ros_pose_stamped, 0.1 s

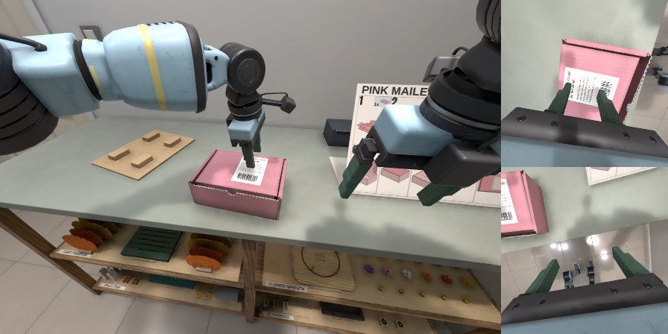R 437 -158 195, 21 1 -98, 0 -100 -1, 100. L 619 50 122, 18 -11 -98, -97 17 -20, 48. Base. Camera 232 10 377, 79 10 -60, 12 -99 0
right_pose: {position: {x: 0.4369, y: -0.1582, z: 0.1952}, orientation: {x: -0.994, y: 0.001, z: -0.106, w: 0.003}}
right_gripper: {position: 0.0995}
left_pose: {position: {x: 0.6190, y: 0.0496, z: 0.1219}, orientation: {x: -0.636, y: 0.765, z: -0.101, w: 0.034}}
left_gripper: {position: 0.0484}
base: {forward: 0.0000, left: 0.0000, turn_left: 0.000}

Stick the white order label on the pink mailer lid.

right_pose: {position: {x: 0.4370, y: -0.1578, z: 0.1952}, orientation: {x: -0.994, y: 0.001, z: -0.106, w: 0.003}}
left_pose: {position: {x: 0.6301, y: 0.0403, z: 0.1229}, orientation: {x: -0.655, y: 0.755, z: -0.031, w: 0.014}}
base: {forward: 0.0002, left: -0.0001, turn_left: 0.000}
